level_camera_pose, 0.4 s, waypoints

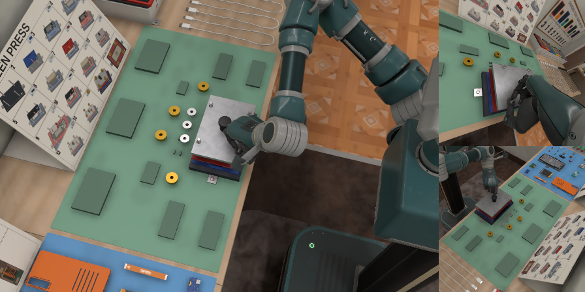R 69 984 542, 1 100 0, -62 0 79, 9, tips 17 29 107, 18 63 108, 6 44 66, -10 42 59, -22 40 54. Base. Camera 1051, 2 87 49, 100 -2 0
R517746386501600500438500579009t500500500i500500500m500500500r500500500l500500500 B500500500

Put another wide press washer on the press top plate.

R517746386501600500438500579019t499494500i499508500m500500506r500500502l500499503
